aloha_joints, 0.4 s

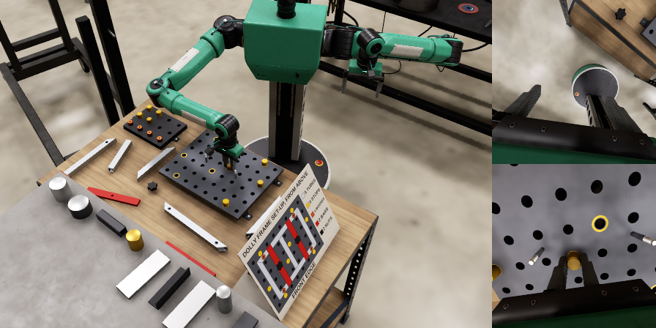R joints 74 32 -77 98 -104 96 -92, 593 -121 58, 1 0 -100, -41 -91 -1, 23. L joints 126 72 -91 126 -60 109 -121, 382 335 331, 0 0 -100, 0 -100 0, 110. Torso joints 616. Base. Camera 1780 252 1411, -66 -17 -74, -22 97 -3
[2.204, 1.254, -1.596, 2.207, -1.056, 1.897, -2.104, 1.00, 1.291, 0.556, -1.345, 1.712, -1.810, 1.668, -1.606, 0.21, 0.616, 0.000, 0.000, 0.000]

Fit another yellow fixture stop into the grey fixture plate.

[2.205, 1.254, -1.596, 2.207, -1.056, 1.897, -2.104, 1.00, 1.288, 0.557, -1.347, 1.713, -1.811, 1.666, -1.605, 0.35, 0.616, 0.000, 0.000, 0.000]
